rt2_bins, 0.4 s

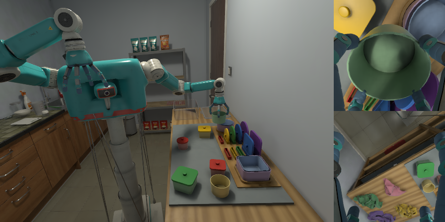R 355 0 1386, 0 0 -100, 0 100 0, 126, tips 0 -73 123, 72 0 123, 0 72 123, -72 0 123. L -44 708 1034, 0 0 -100, -89 45 0, 93, tips 0 53 123, 54 0 123, 0 -54 123, -53 0 124. Base. Camera 1001 215 1485, -93 11 -34, 15 99 -9

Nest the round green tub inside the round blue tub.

0 128 128 128 128 128 128 0 128 128 128 128 128 128 128 128 128 128 128 128 93 180 111 129 128 130 96 128 128 128 128 128 128 128 128 128 128 128 128 128 128 128
